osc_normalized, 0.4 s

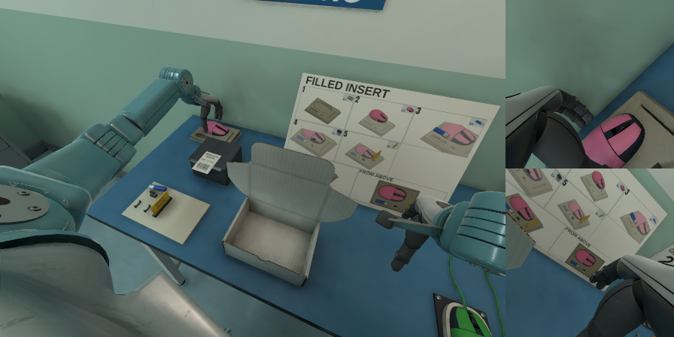R 469 -73 122, 0 0 -100, 100 0 0, 96, tips 15 -12 123, 21 106 124, 4 106 125. L 605 559 46, 1 -1 -100, -98 -19 0, 70, tips 15 -4 124, 22 -89 125, 4 -90 125. Base. Head 36 47. Camera 157 47 501, 55 41 -73, 59 -81 0

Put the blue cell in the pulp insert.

[0.000, 0.000, 0.000, 0.000, 0.000, 0.000, -1.00, 0.000, 0.000, 0.000, 0.000, 0.000, 0.000, 0.000, 0.000, 0.000, -0.004, 0.004, 0.074, 0.000, 0.000, 0.000, -0.46, 0.000, 0.000, 0.000, 0.000, 0.000, 0.000, 0.000, 0.000, 0.000, 0.000, 0.000, 0.000, 0.000, 0.000]
